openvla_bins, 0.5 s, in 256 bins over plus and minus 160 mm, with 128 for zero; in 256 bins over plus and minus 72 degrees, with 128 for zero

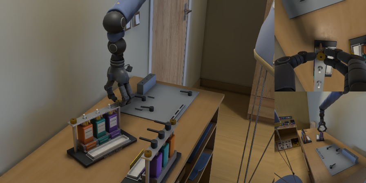R -85 50 1459, -1 90 43, 69 32 -65, 22, tips 0 -23 158, 15 20 160, -15 21 160. Base. Camera 841, 1 -90 -43

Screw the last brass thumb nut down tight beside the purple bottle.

127 129 127 128 43 87 37 128 128 128 128 129 128 128 128 128 128 128 128
